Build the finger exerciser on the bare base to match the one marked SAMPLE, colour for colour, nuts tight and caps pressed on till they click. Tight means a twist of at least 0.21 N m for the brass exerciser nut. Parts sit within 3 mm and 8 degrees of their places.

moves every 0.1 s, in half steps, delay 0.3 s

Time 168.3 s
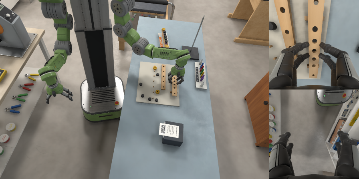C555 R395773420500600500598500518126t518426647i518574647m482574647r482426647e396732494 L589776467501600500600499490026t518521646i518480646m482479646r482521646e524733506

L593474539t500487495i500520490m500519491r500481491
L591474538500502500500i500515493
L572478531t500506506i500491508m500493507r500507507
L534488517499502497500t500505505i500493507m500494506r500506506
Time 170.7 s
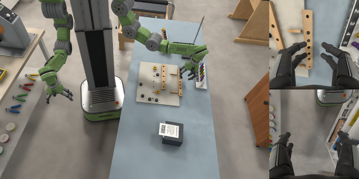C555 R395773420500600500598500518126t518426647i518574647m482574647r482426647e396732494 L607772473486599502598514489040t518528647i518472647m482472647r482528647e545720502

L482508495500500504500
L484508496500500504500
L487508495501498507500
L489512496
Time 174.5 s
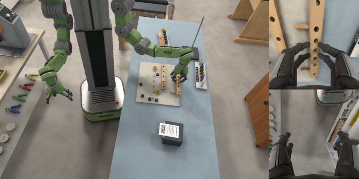C555 R395773420500600500598500518126t518426647i518574647m482574647r482426647e396731494 L595778471505600499599495489019t519517645i518482645m482482645r482519646e526734507

L485498503499500486500
L482498504498500487500
L479500504498500492500
L482504504
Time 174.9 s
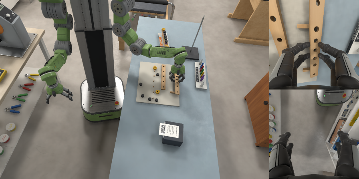C555 R395773420500600500598500518126t518426647i518574647m482574647r482426647e396732494 L592777471516599498598484490019t519517646i518482645m482482645r482519646e519738510

L487510502
hold
hold
hold
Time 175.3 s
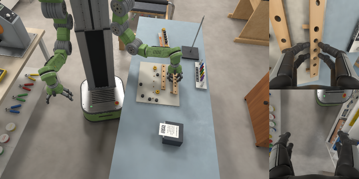C555 R395773420500600500598500518126t518426647i518574647m482574647r482426647e396732494 L589778471520598497597480490019t519517646i518482645m482482645r482519646e514740512

Lt500493497i500509497m500509497r500488495
Lt500501500i500501500m500501500r500500501
Li500499500m500499500r500501500
Lt500502500i500498500m500498500r500502500
L499504502t500502500i500498500m500498500r500502500
Lt500503500i500497500m500497500r500503500
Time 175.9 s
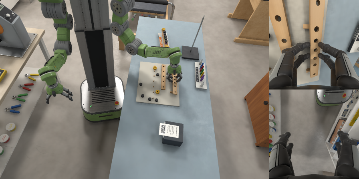C555 R395773420500600500598500518126t518426647i518574647m482574647r482426647e396732494 L589778471520598497597480490021t519518646i518481645m482481646r482520647e514740512

Lt500511501i500491501m500491501r500511501
Lt500514501i500491501m500491501r500514501
Lt500514501i500492501m500492501r500514501
Lt500504500r500504500
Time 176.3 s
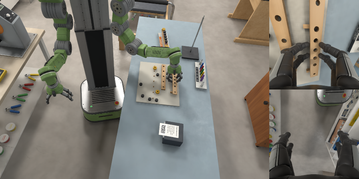C555 R395773420500600500598500518126t518426647i518574647m482574647r482426647e396732494 L589779471520598497597480490026t519520646i518479645m482479646r482521646e514740512

Lt500499500r500499500
hold
L499494502501500503500i500499500m500499500
L502486501501500510500
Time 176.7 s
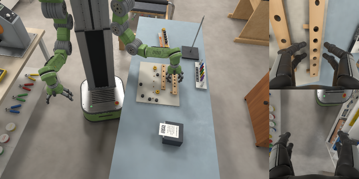C555 R395773420500600500598500518126t518426647i518574647m482574647r482426647e396732494 L589779471520598497597480490047t519533647i518470647m482470647r482534647e514740512

L504478500502500517500
L506472501503500523500
L506474501502500522500
L504480500502500517500
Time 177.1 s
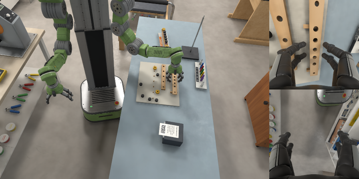C555 R395773420500600500598500518126t518426647i518574647m482574647r482426647e396732494 L589777471513599498599487489046t519531647i518469647m482469647r482532647e518737510

L502486501501500510500
L499492502
hold
hold
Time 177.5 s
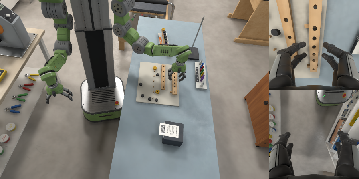C555 R395773420500600500598500518126t518426647i518574647m482574647r482426647e396732494 L590773471501600500599499489046t519531647i518469647m482469647r482532647e524732508

L499498502
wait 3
L497516501
L497534501
L499534502
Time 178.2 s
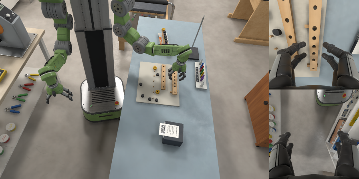C555 R395773420500600500598500518126t518426647i518574647m482574647r482426647e396732494 L590773471500600500599500489046t519531647i518469647m482469647r482532647e525731507

L500524500
L499512502
hold
hold
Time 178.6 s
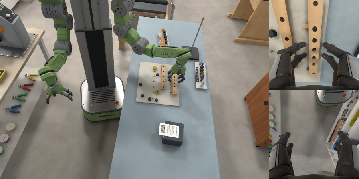C555 R395773420500600500598500518126t518426647i518574647m482574647r482426647e396732494 L590779471500600500599500489046t519531647i518469647m482469647r482532647e525734508

L497500501t500497500i500503500m500503500r500497500
Lt500495500i500505500m500505500r500494500
Lm500505500
Lt500495500i500505500m500505500r500494500
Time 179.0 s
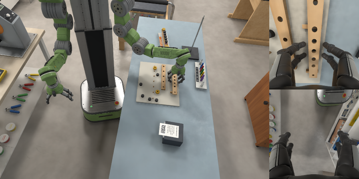C555 R395773420500600500598500518126t518426647i518574647m482574647r482426647e396732494 L590780471500600500599500489046t519531647i518469647m482469647r482532647e524734508

Lt500495500i500505500m500505500r500494500
Lt500495500i500505500m500505500r500494500
Lt500495500i500505500m500505500r500494500
Lt500499499i500502499m500502499r500498499
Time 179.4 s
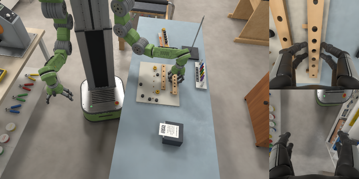C555 R395773420500600500598500518126t518426647i518574647m482574647r482426647e396732494 L590780471500600500599500489034t519525647i518475647m482475647r482525647e524735508

Lt500491497i500513495m500514495r500486495
Lt500483493i500525489m500526489r500474488
Lt500477490i500532485m500533485r500467484
Li500531486m500531486
Lt500479491
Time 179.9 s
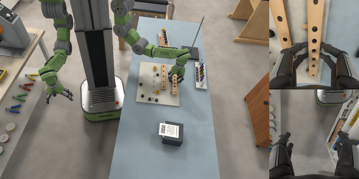C555 R395773420500600500598500518126t518426647i518574647m482574647r482426647e396732494 L590780471500600500599500489028t519522646i518478646m482478646r482522647e524735508

hold
hold
L514474508
L534450512500502500500
L563450522
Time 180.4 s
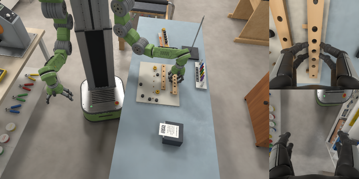C555 R395773420500600500598500518126t518426647i518574647m482574647r482426647e396732494 L590780471500600500599500489026t519521646i518479645m482479646r482521646e524735508

L590460532500502500500
L602466535500502500500
L605466534
L602466535501502498500
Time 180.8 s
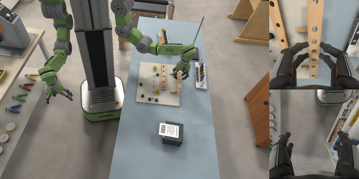C555 R395773420500600500598500518126t518426647i518574647m482574647r482426647e396732494 L603771475500600500599500488026t519521646i518479645m482479646r482521646e535727506

L601464536499504497500
L599464536
L596468534499502497500
L575488526
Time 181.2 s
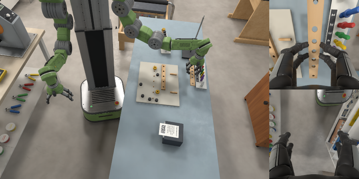C555 R396772420500600500598500518126t518426647i518574647m482574647r482426647e396732494 L623766481499600501599501486026t519521646i518479645m482479646r482521646e549718505

L548506516
L521510507
hold
hold
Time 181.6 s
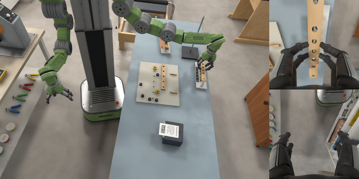C555 R396772420500600500598500518126t518426647i518574647m482574647r482426647e396732494 L641762488498600500599502485026t519521646i518479645m482479646r482521646e566701506

L497498501
L499498502499502497500
hold
hold
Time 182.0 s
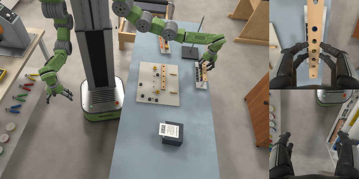C555 R395773420500600500598500518126t518426647i518574647m482574647r482426647e396732494 L643763488499600500599501485026t519521646i518479645m482479646r482521646e568699507

hold
hold
L497500501
L497504501
L496508502
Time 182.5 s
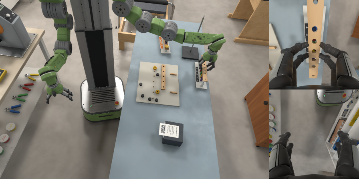C555 R395773420500600500598500518126t518426647i518574647m482574647r482426647e396732494 L643763488500600500599500484026t519521646i518479645m482479646r482521646e568700507

L496508502
L496510502500498500500
L497508501
L497508501
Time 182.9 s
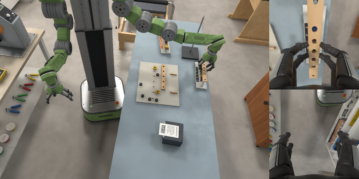C555 R395773420500600500598500518126t518426647i518574647m482574647r482426647e396732494 L643765488500600500599500484026t519521646i518479645m482479646r482521646e568700507

L497508501
L496510502
L497508501
L497508501
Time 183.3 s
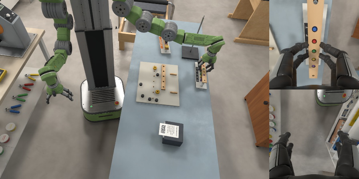C555 R395773420500600500598500518126t518426647i518574647m482574647r482426647e396732494 L643767488500600500599500485026t519521646i518479645m482479646r482521646e568700507

L497508501
L496510502
L496508502
L496508502
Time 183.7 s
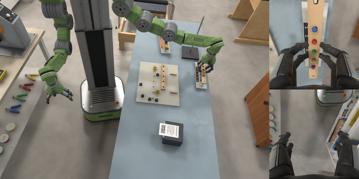C555 R395773420500600500598500518126t518426647i518574647m482574647r482426647e396732494 L643770488500600500599500485026t519521646i518479645m482479646r482521646e568701506

L497508501
L497506501
L497502501
hold
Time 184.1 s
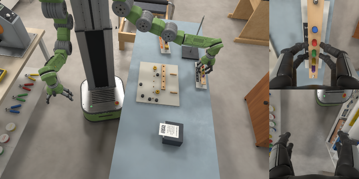C555 R395773420500600500598500518126t518426647i518574647m482574647r482426647e396732494 L643773488500600500599500485026t519521646i518479645m482479646r482521646e568701506

hold
Lt500486495i500521493m500521492r500479492
Lt500497499i500505499m500505499r500495499
Lt500501500i500499500m500499500r500501500
Lt500501500i500499500m500499500r500501500
Lt500502500i500499500m500499500r500501500
Lt500502500i500498500m500498500r500502500
Lt500505500i500495500m500495500r500506500
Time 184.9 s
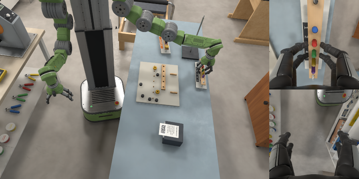C555 R395773420500600500598500518126t518426647i518574647m482574647r482426647e396732494 L643773488500600500599500485029t519522646i518477646m482477646r482522646e568701506

Lt500505500i500495500m500495500r500507500
Lr500504500
hold
L498488503
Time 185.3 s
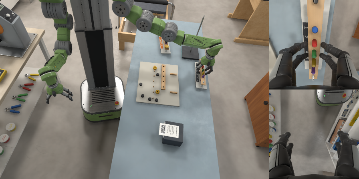C555 R396773420500600500598500518126t518426647i518574647m482574647r482426647e396732494 L643773488500600500599500485036t519526646i518474646m482474646r482526647e568701506

L498460503
L496432500
L484416496
L469420489501494503500t500497500i500503500m500503500r500496500
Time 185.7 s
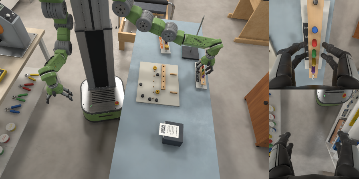C555 R396773420500600500598500518126t518426647i518574647m482574647r482426647e396732494 L643770488500600500599500485042t519529646i518471646m482471646r482529647e568701507

L452448480501476503500t500496500i500504500m500505500r500495500
L437480469499458502500r500495500
L419506461499448502500t500496500i500504500m500504500r500495500
L407518454501444503500t500496500i500504500m500504500
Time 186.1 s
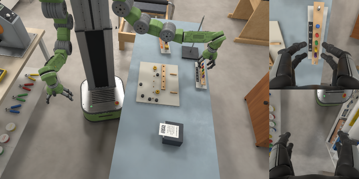C555 R395772420500600500598500518126t518426647i518574647m482574647r482426647e396732494 L639756486501600500599499489039t519527646i518472646m482472646r482527647e566701506

L400524453501444503500
L400524453501444503500t500497499i500506498m500507498r500493498
L402524454501444503500t500501500i500499500m500500501r500499500
L400526453501442503500t500499500i500503500m500503499r500497499
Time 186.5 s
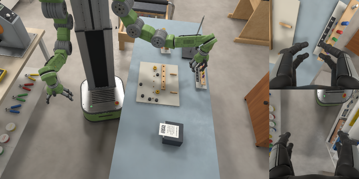C555 R395773420500600500598500518126t518426647i518574647m482574647r482426647e396732494 L622757477501600500596499527029t519522646i518477646m482478646r482522647e554713504

L401526451499442502500t500493499i500509498m500509497r500491497
L401524451499442502500t500488496i500518494m500518493r500483493
L400524453501444503500t500501501i500498501m500497501r500504501
L400524453500444504500i500492503
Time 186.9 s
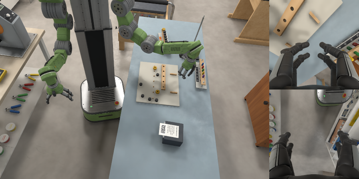C555 R395773420500600500598500518126t518426647i518574647m482574647r482426647e396732494 L599763466501600500573499568023t519520646i518481645m482482645r482517645e535727502

L401524451499444502500
L401524451499442502500m500494502
L404524455499444502500r500502501
L412522457499448502500
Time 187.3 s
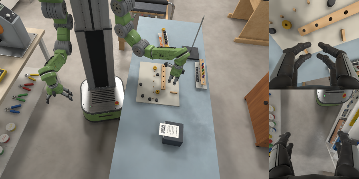C555 R395773420500600500598500518126t518426647i518574647m482574647r482426647e396731494 L581767457501600500544500590021t519519646i518482646m482483645r482518645e525732501

L429518467499460502500
L453512478499474502500
L477506492499486502500
L494500499
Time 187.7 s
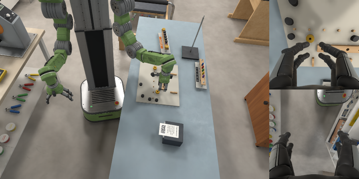C555 R395773420500600500598500518126t518426647i518574647m482574647r482426647e396732494 L560773446501600500503500600025t519521647i518480647m482479647r482521647e513738501

hold
hold
hold
hold
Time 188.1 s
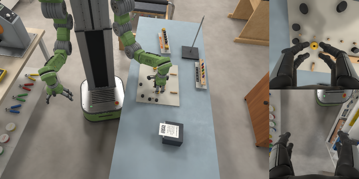C555 R395773420500600500598500518126t518426647i518574647m482574647r482426647e396732494 L557773445501600500497500600025t519521647i518480647m482479647r482521647e512739501

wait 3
L499500502
hold
hold
L499516502
L498534503e495514504
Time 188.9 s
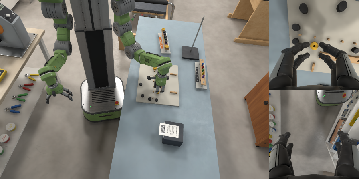C555 R395773420500600500598500518126t518426647i518574647m482574647r482426647e396732494 L557774445500600500497500600025t519521647i518480647m482479647r482521647e512739501

L499534502e494510506
L499526502
L497514501
L499502502
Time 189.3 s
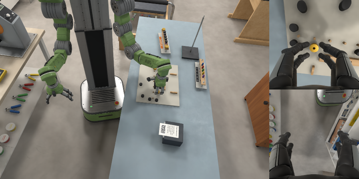C555 R395773420500600500598500518126t518426647i518574647m482574647r482426647e396731494 L557779445500600500497500600025t519521647i518480647m482479647r482521647e511741502

hold
Lt500497500i500503500m500503500r500497500
Lt500495500i500505500m500505500r500495500
Lm500505500r500495500
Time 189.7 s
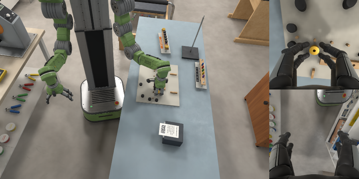C555 R395773420500600500598500518126t518426647i518574647m482574647r482426647e396732494 L557781445500600500497500600025t519521647i518480647m482479647r482521647e511742503

Lt500495500i500505500m500505500r500495500
Lt500495500i500505500m500505500r500495500
Lt500495500i500505500m500505500r500495500
Lt500495500i500505500m500505500r500495500
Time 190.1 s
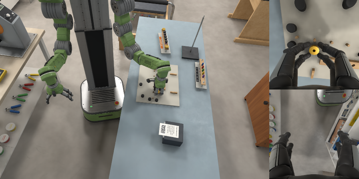C555 R395773420500600500598500518126t518426647i518574647m482574647r482426647e396732494 L557781445500600500497500600015t519516647i518484647m482484647r482516647e511742503

Lt500495500i500505500m500505500r500494500
Lt500495500i500501500m500506500r500499500
Lt500499500i500502499m500502499r500498499
Lt500495498i500509496m500509496r500490496
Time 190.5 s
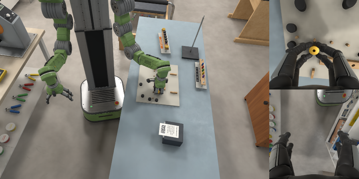C555 R395773420500600500598500518126t518426647i518574647m482574647r482426647e396732494 L557781445500600500497500600006t519510647i518489647m482489647r482512647e511742503

Lt500491495i500517492m500515492r500482492
Lt500487493i500521490m500520490r500478489
Lt499488494m500518491
Lr500485492
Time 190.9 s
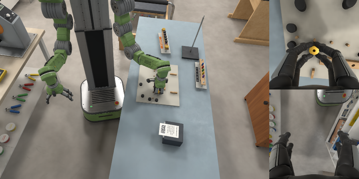C555 R395773420500600500598500518126t518426647i518574647m482574647r482426647e396732494 L557781445500600500497500600000t519507646i518493645m482493646r482508646e511742503

Lm500513493r500486493
hold
L501494503
L507472508
L520450518500498500500
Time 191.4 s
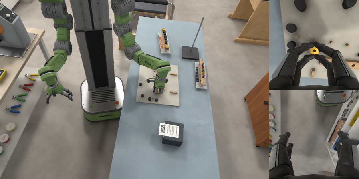C555 R395773420500600500598500518126t518426647i518574647m482574647r482426647e396732494 L557781445500600500497500600000t520506646i518494645m482498644r482504644e511742503

L544456536500482500500
L564474553502464501500
L579484563502456501500
L585486569500456500500
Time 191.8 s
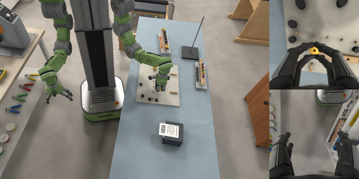C555 R395773420500600500598500518126t518426647i518574647m482574647r482426647e396732494 L562774449500600500491501600000t520506646i518494645m482498644r482504644e513738503

L586486572500458500500
L586486572501458498500
L585486569501458498500
L585484569501458498500
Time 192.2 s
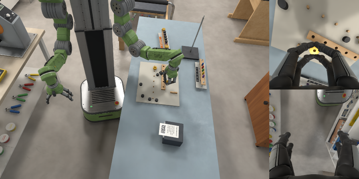C555 R395773420500600500598500518126t518426647i518574647m482574647r482426647e396732494 L577771461499600500464500593000t520506646i518494645m482498644r482504644e519737504

L587484570501458498500
L587484570501458498500
L585486569501458498500
L585484569499458497500
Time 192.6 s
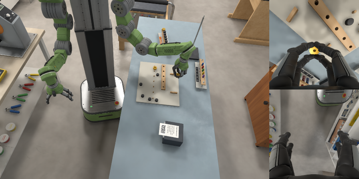C555 R395773420500600500598500518126t518426647i518574647m482574647r482426647e396732494 L596768476499600500436500577000t520506646i518494645m482498644r482504644e530734506

L584484571499458497500
L586482572501458498500
L585484569501458498500
L586484567500458496500
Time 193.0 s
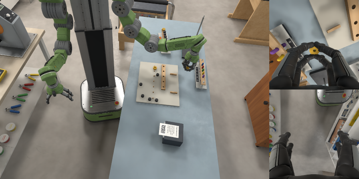C555 R396773420500600500598500518126t518426647i518574647m482574647r482426647e396732494 L616766491499600500415499553000t520506646i518494645m482498644r482504644e544729510

L584484566500458496500
L579484563500462496500
L564486553500468496500
L544488536499478497500
